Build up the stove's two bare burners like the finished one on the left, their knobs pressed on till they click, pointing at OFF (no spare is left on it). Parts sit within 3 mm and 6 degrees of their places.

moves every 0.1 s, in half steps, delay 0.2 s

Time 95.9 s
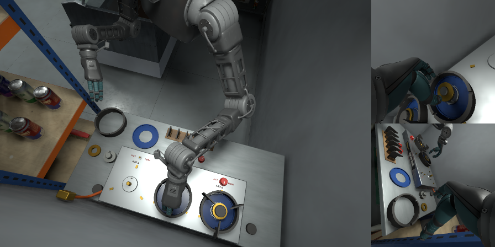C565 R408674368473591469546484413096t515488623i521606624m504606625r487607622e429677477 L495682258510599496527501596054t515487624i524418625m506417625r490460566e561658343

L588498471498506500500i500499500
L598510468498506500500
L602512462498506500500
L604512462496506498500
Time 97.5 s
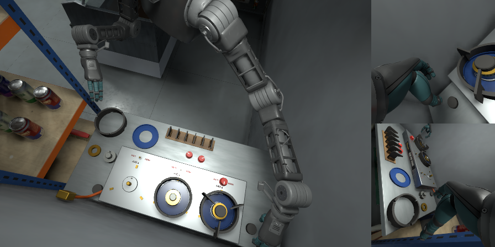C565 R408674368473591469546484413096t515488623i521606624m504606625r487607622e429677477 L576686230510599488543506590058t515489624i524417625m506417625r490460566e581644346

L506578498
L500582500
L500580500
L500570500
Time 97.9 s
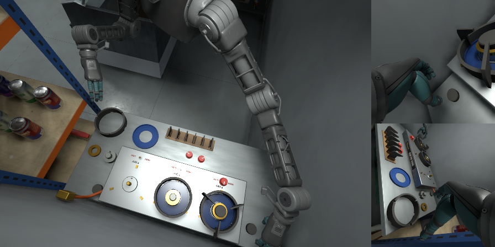C565 R408674368473591469546484413096t515488623i521606624m504606625r487607622e429677477 L581700228511599488544506590058t515489624i524417625m506417625r490460566e577646343

L498558500
L498542500
L500526500
hold
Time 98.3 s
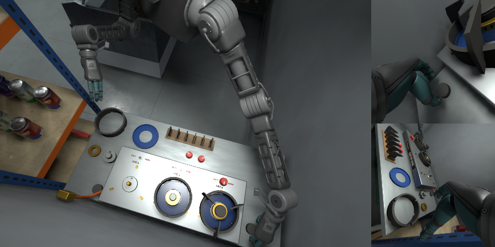C565 R408674368473591469546484413096t515488623i521606624m504606625r487607622e429677477 L581715228511599488544506590058t515489624i524417625m506417625r490460566e572648340

L500502500
hold
hold
L500506500t500495500i500505500m500505500
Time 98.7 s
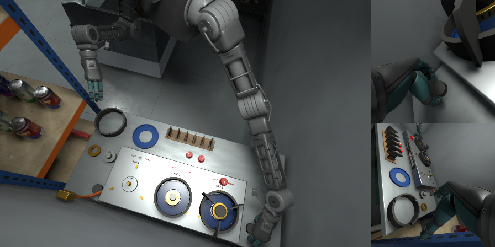C565 R408674368473591469546484413096t515488623i521606624m504606625r487607622e429677477 L581719228511599488544506590058t515489624i524417625m506417625r490460566e570649339

L500512500
L500520498500500502500t500495500i500505500m500505500
L500524500t500496500i500505500m500505500
L500520500t500496500i500505500m500505500
L500516500t500496500i500505500m500505500
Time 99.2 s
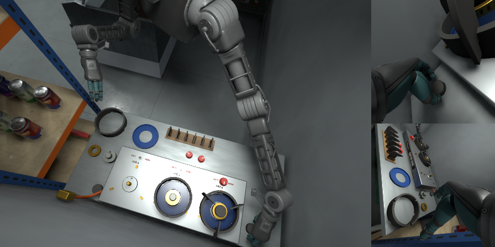C565 R408674368473591469546484413096t515488623i521606624m504606625r487607622e429677477 L581721228510599488544506590049t515485624i524421625m506421625r490460566e569648337

Lt500496500i500505500m500505500
Li500505500m500505500
L500506502500502500500t499500500i501500500m500501500
Lt501487498i499505499m500505498r500500499
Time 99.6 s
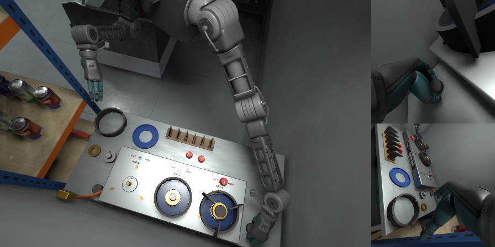C565 R408674368473591469546484413096t515488623i521606624m504606625r487607622e429676477 L581724228510599488543507590041t515483624i524427625m506427625r490460566e567648335

Lt502473493i499511497m499511495r500500497
Lt503463489i498517496m499516494
Lt503465489i498516496r500500497
L498504502t503465488i498518495m500517494r500500497
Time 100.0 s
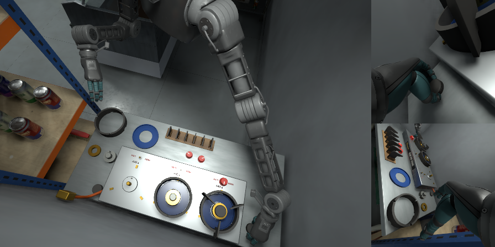C565 R408674368473591469546484413096t515488623i521606624m504606625r487607622e429677477 L581724228510599488544506589037t515481624i524428625m506429625r490460565e567648335

Lr500500497
Lr500500497
L498502502r500500497
L500494502
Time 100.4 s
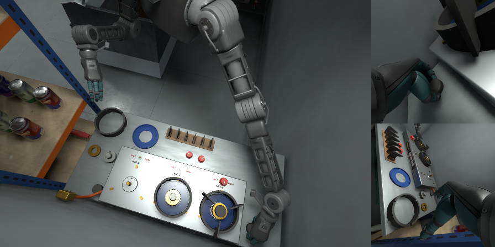C565 R408674368473591469546484413096t515488623i521606624m504606625r487607622e429677477 L581724228510599488544506589036t515480624i524429625m506429625r490460561e567648335

L500480502r500499497
L500458500
L500440498
L500422498r500499499
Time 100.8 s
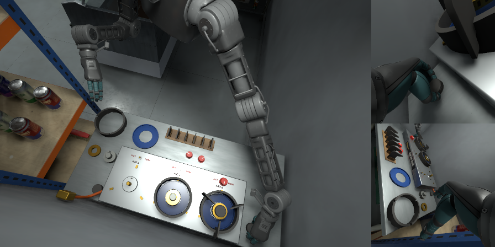C565 R408674368473591469546484413096t515488623i521606624m504606625r487607622e429677477 L581722228510599488544507589035t515479624i524429625m506429625r490460558e568648336

L500412500
L502408500
L500408500r499499500
L496412502
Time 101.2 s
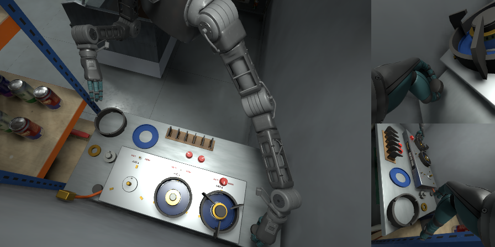C565 R408674368473591469546484413096t515488623i521606624m504606625r487607622e429677477 L581707228510599488544507590036t515479624i524429625m506429625r490458556e575647342

L490420503e526478508
L471434510502498500500
L453450517
L428472526500496502500
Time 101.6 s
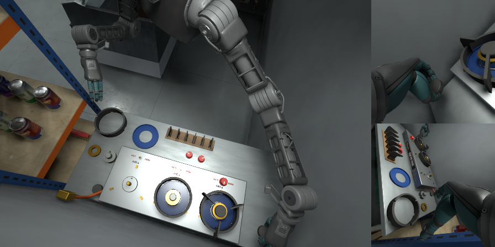C565 R408674368473591469546484413096t515488623i521606624m504606625r487607622e429676477 L580688229510599488544507590036t515479624i524429625m506429625r489457556e581643344

L410488533500494502500
L400496536502494500500
L398500536502494500500
L398500536500494502500
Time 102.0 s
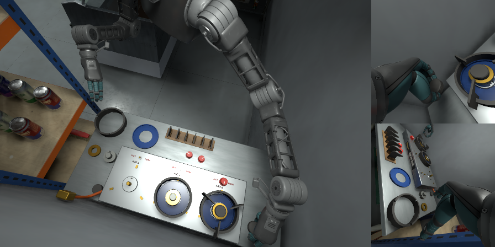C565 R408674368473591469546485413096t515488623i521606624m504606625r487607622e429676477 L565681234510599488541507591036t515479624i524429625m506429625r489457556e582645349

L396498538500494502500t505465488i497518495
L396500538502496500500
L396498536502496500500
L398498536502494502500
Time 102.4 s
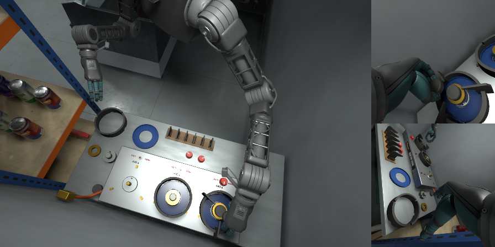C565 R408674368473591469546485413096t515488623i521606624m504606625r487607622e429676477 L543680242510599489536506593036t515479624i524429625m506429625r489457556e579650352

L396498536500494502500
L396500536500494502500
L398500536502494502500
L408504535502496500500t502465488
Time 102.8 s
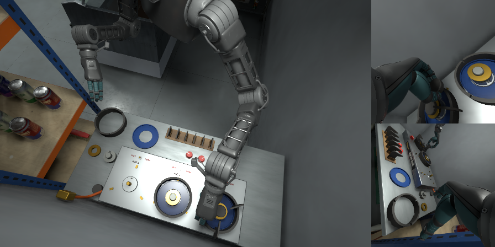C565 R408674368473591469546485413096t515488623i521606624m504606625r487607622e429676477 L520680250510599490533506594036t517480624i523429625m506430625r489457556e574654350

L420510529500496500500
L441522521
L461532514
L482538507
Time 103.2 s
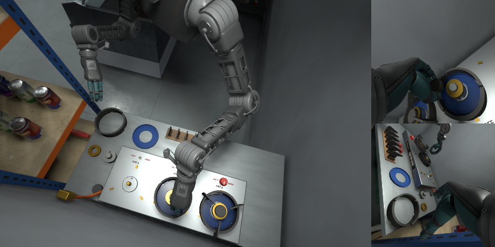C565 R408674368473591469546485413096t515488623i521606624m504606625r487607622e429676477 L500681257510599491529506596036t517480624i523429625m506430625r489457556e565658347

L494538502e500506506
L500528500500498500500t501465488e502502504
L502516498
L500508500
